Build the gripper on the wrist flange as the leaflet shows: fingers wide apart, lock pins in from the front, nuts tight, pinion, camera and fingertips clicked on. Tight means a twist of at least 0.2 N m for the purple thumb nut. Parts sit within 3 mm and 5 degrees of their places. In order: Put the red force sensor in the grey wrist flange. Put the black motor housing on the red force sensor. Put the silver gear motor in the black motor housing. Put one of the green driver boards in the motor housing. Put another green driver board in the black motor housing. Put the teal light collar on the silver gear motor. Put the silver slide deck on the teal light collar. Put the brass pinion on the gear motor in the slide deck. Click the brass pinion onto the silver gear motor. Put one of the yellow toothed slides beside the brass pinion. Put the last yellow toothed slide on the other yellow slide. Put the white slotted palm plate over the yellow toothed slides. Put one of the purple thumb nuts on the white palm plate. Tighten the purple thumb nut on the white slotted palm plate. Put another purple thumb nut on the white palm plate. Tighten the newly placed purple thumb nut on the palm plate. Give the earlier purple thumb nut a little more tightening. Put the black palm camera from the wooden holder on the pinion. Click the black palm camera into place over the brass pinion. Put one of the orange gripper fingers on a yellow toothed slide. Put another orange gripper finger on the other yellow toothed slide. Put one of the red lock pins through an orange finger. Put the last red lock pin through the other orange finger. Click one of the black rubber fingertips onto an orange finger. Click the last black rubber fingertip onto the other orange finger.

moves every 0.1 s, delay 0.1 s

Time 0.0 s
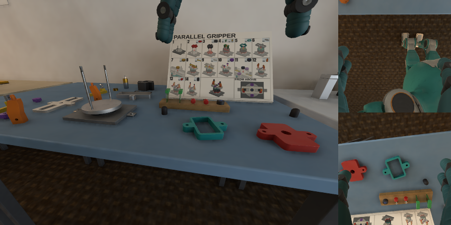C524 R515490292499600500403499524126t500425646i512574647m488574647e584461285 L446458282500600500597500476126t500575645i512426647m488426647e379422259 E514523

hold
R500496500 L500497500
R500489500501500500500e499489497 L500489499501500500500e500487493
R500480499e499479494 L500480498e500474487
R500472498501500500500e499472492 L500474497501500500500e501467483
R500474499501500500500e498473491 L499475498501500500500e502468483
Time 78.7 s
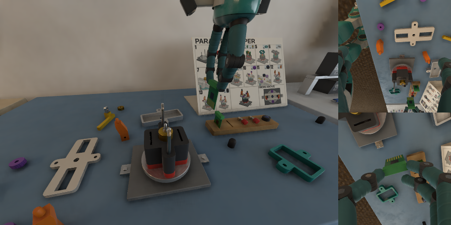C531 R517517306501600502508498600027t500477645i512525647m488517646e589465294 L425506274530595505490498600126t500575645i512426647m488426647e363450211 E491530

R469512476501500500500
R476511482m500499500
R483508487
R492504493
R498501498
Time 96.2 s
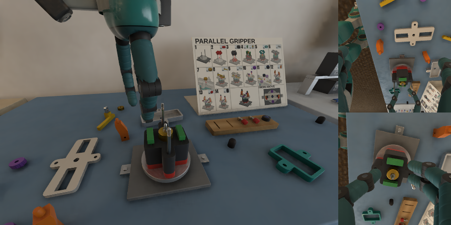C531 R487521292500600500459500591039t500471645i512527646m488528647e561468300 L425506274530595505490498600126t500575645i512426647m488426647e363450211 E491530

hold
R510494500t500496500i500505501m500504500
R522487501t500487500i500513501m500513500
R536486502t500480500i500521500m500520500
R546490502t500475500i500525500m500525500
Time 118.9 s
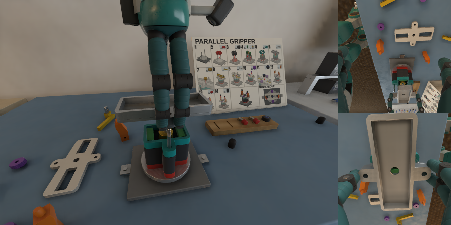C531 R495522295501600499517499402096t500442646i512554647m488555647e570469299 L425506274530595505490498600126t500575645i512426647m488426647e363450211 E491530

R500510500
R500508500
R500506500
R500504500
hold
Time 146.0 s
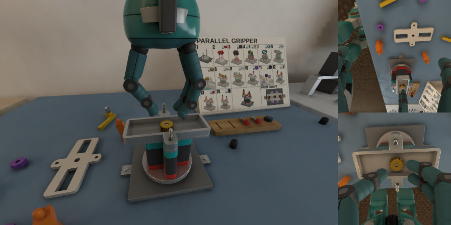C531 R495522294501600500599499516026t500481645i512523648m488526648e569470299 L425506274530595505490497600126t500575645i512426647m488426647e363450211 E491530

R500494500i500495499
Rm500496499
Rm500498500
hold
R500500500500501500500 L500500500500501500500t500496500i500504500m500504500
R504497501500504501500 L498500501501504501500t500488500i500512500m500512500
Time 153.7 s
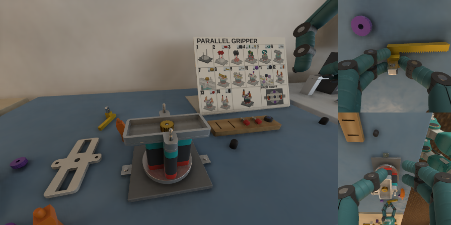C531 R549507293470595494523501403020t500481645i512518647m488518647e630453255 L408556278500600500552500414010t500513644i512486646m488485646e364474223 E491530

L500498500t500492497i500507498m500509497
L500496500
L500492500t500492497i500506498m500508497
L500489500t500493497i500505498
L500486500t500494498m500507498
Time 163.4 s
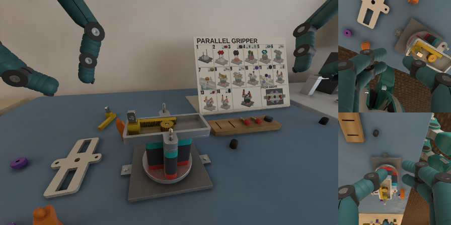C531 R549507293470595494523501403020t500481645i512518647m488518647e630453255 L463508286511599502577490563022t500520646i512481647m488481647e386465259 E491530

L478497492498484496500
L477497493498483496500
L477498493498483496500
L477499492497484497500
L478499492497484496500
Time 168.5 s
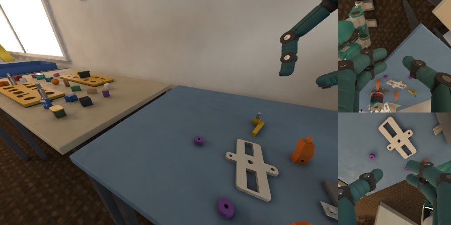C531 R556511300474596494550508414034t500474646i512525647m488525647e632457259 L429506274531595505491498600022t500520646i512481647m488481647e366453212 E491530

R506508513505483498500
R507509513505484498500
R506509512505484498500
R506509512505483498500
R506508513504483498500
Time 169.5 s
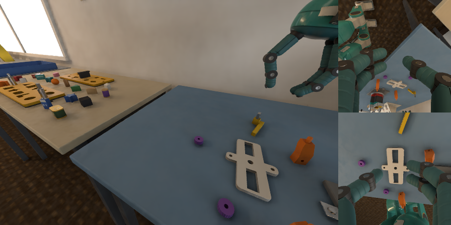C531 R563521314483599496592514463034t500474646i512525647m488525647e628465265 L429506274531595505491498600022t500520646i512481647m488481647e366453212 E491530

R506508513503483497500
R506508512503483497500
R506509512503483498500
R507509512503483498500
R507509512503483498500
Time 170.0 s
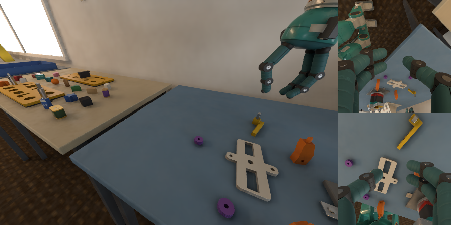C531 R567525321488599497599512496034t500474646i512525647m488525647e626468269 L429506274531595505491498600022t500520646i512481647m488481647e366453212 E491530

R506508513502483498500
R506508513502483497500
R506508512503483497500
R506509512502483497500
R506509512502483498500
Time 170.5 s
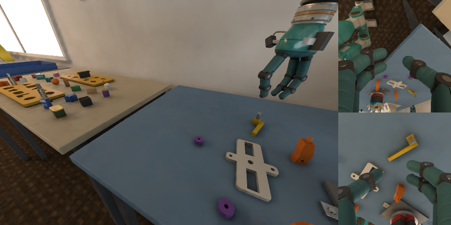C531 R570530327494600497596507528034t500474646i512525647m488525647e623471272 L429506274531595505491498600022t500520646i512481647m488481647e366453212 E491530

R506509512502483498500
R507508512501483497500
R506508513501483497500
R505508512501484498500
R505507510501486498500
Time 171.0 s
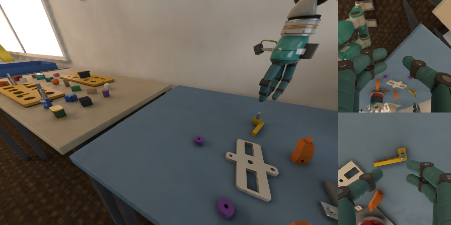C531 R573535334498600498582503557034t500474646i512525647m488525647e620474275 L429506274531595505491498600022t500520646i512481647m488481647e365453212 E491530

R504505508501489498500
R503503505501492499500
R502502503
hold
hold
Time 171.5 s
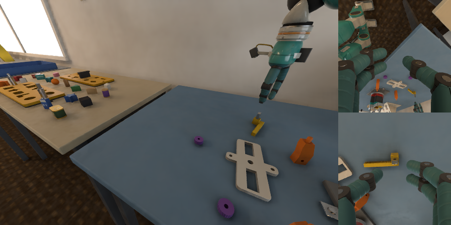C531 R575536337500600499574501567034t500474646i512525647m488525647e619475276 L429506274531595505491498600022t500520646i512481647m488481647e366453212 E491530

hold
R500508499
R501516498
R501522498
R501523499500500500500
R501524499
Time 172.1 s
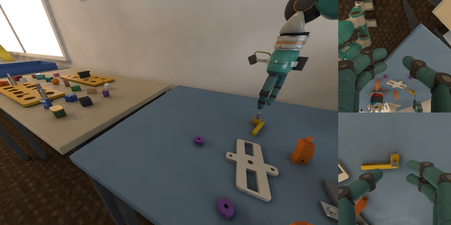C531 R575544336500600499575501567034t500474646i512525647m488525647e619478276 L429506274531595505491498600022t500520646i512481647m488481647e366453212 E491530

R500523499
R500520499
R500516500
R500512500
R500509500
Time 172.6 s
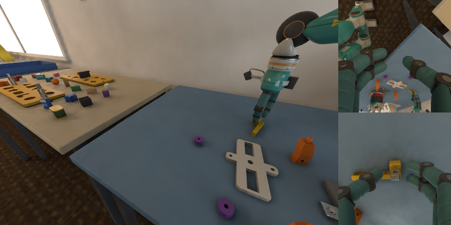C531 R575554336500600499575501567034t500474646i512525647m488525647e618483276 L429506274531595505491498600022t500520646i512481647m488481647e366453212 E491530

hold
R500501500
Rt500504500i500495500m500495500
Rt500512500i500488500m500488500
Rt500507498i500494498m500494498
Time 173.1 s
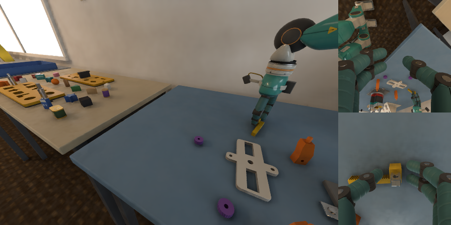C531 R575556336500600499575501567030t500476646i512523647m488523647e617483276 L429506274531595505491498600022t500520646i512481647m488481647e366453212 E491530

Rt500502500i500497500m500497500
Rt500501500i500498500m500498500
Rt500512496i500490497m500491497
Rt500502500i500497500m500497500
Rt500503499i500497499m500497499
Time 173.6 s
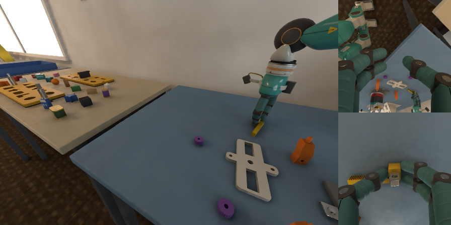C531 R575556336500600499575501567013t500484644i512515646m488515646e617483276 L429506274531595505491498600022t500520646i512481647m488481647e366453212 E491530

Rt500511496i500491497m500491497
Rt500519491i500485494m500485494
hold
Ri500485494
Rt500516493
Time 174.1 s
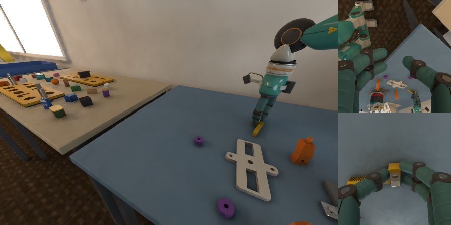C531 R575556336500600499575501567012t500485644i512514646m488514646e617483276 L429506274531595505491498600022t500520646i512481647m488481647e366453212 E491530

R500498500i500486495
R500496500
R500492500
R500489500
R500486500
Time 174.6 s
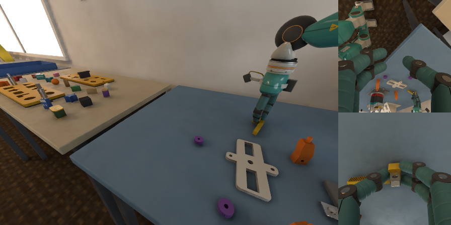C531 R575554336500600499575501567012t500485644i512514646m488514646e618482276 L429506274531595505491498600022t500520646i512481647m488481647e366453212 E491530

R500484500t500515494i500487495m500487496
R500487500
R500492500m500488495
R500497500t500514494i500488495
Rm500489495
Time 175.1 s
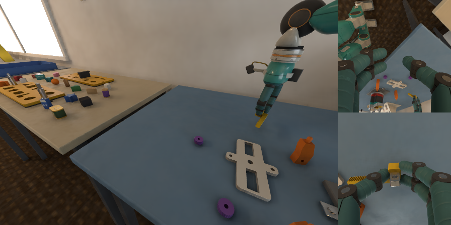C531 R575547336500600499575501567012t500485645i512514646m488514646e619479276 L429506274531595505491498600022t500520646i512481647m488481647e366453212 E491530

R500500500t500513495i500489496m500490496
hold
R499499499i500490496
R496493492500501500500
R492484484500503500500
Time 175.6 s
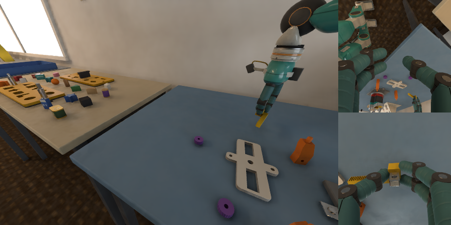C531 R575547335500600499575501566012t500485645i512514646m488514646e619479275 L429506274531595505491498600022t500520646i512481647m488481647e366453212 E491530

R487476475500505500500
R482470469500506500500e509481493
R481468467499507500500
R482468467499507500500
R482468467499507500500
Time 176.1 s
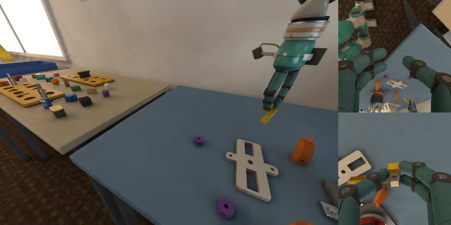C531 R567532320500600499581500558012t500485645i512514646m488514646e624470271 L429506274531595505491498600022t500520646i512481647m488481647e365453212 E491530

R481467467499506500500
R481467467499506500500
R482468467500507500500
R483471469499506500500
R485474473499505500500
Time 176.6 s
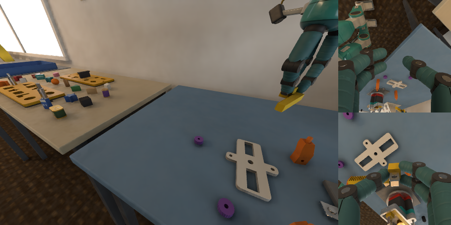C531 R557515302501600500588499548012t500485645i512514646m488514646e624462271 L429506274531595505491498600022t500520646i512481647m488481647e366453212 E491530

R488480480499504500500
R491485486499503501500
R495492492
hold
hold
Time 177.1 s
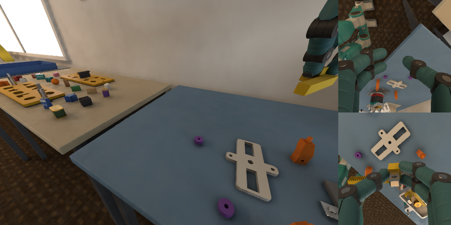C531 R552506294500600499590500543012t500485645i512514646m488514646e623460272 L429506274531595505491498600022t500520646i512481647m488481647e366453212 E491530

hold
B500499497
B498496488
B497491475
B495486463
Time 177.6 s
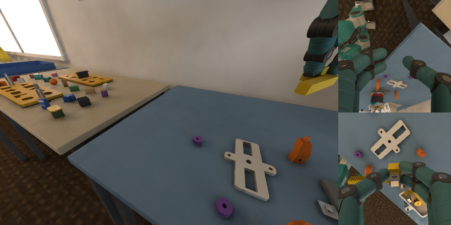C531 R555506293501600499591500542012t500485645i512514646m488514646e627460268 L431506275531595504493498600022t500520646i512481647m488481647e368453216 E491530

B493482452
B492479442
B491477434
B489475429
B489474426
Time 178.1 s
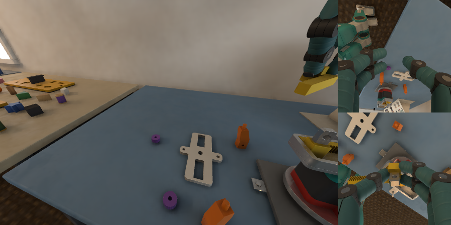C531 R561506290500600499593500537012t500485645i512514646m488514646e633459260 L436506278531595503497498600022t500520646i512481647m488481647e371453224 E491530

B489474425
B489474426
B490475430
B491478436
B492481444
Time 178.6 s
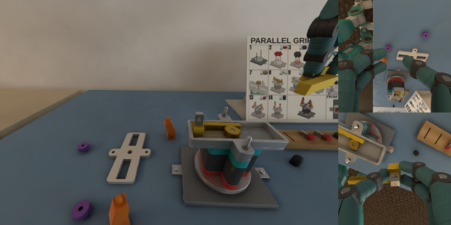C531 R559506292500600499592500540012t500485645i512514646m488514646e631459264 L436505276531595504495498600022t500520646i512481647m488481647e371452220 E491530

R499500500500500499500 B493484454
B495487466
B497492478
B499497490
hold
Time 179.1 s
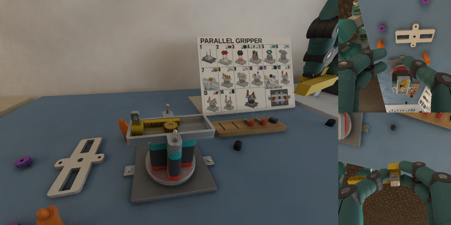C531 R556512297501600499591500542012t500485645i512514646m488514646e626465274 L433511278530595505492498600022t500520646i512481647m488481647e368458217 E491530

hold
hold
hold
R490500500500502500500
R477500501500505500500
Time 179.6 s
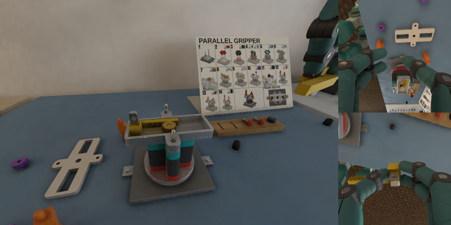C531 R554511298501600499590500543012t500485645i512514646m488514646e623465277 L432511277531595505491498600022t500520646i512481647m488481647e368458216 E491530

R464501502499508500500
R457502502499509500500
R455504501499510500500
R455508501499510500500e460501526
R456514501499510500500e462497521
